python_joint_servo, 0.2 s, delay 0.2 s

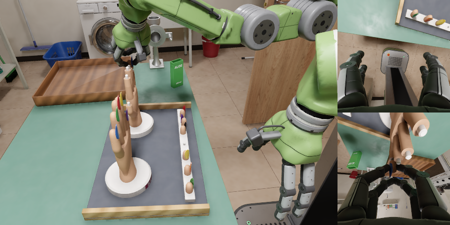R joints -14 13 64 41 15 -139 32, 615 -215 1086, 22 -55 -81, 94 34 2, 10, tips 18 -14 146, 18 12 146, -18 5 145, -18 -5 145. L joints -1 -56 74 105 123 152 -141, 338 168 987, 14 -10 -99, 14 -98 12, 126, tips 18 74 147, 18 -74 147, -18 -74 147, -18 74 147. Torso joints 757. Base. Camera 543 454 1366, -5 -81 -59, -100 8 -3
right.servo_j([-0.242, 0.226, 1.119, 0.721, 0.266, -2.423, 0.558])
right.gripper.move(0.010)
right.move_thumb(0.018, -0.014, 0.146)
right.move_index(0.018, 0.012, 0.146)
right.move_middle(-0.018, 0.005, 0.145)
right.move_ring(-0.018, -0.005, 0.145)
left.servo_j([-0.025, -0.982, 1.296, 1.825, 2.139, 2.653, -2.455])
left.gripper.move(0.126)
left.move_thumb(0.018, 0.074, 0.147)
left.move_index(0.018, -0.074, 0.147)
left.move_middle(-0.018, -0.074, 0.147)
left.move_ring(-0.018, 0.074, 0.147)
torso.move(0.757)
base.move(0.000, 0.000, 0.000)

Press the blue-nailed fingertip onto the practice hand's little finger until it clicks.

right.servo_j([-0.234, 0.217, 1.081, 0.729, 0.234, -2.365, 0.533])
right.gripper.move(0.000)
right.move_thumb(0.018, 0.009, 0.133)
right.move_index(0.018, -0.022, 0.125)
right.move_middle(-0.018, -0.025, 0.125)
right.move_ring(-0.018, 0.025, 0.125)
left.servo_j([-0.028, -0.976, 1.303, 1.812, 2.135, 2.657, -2.456])
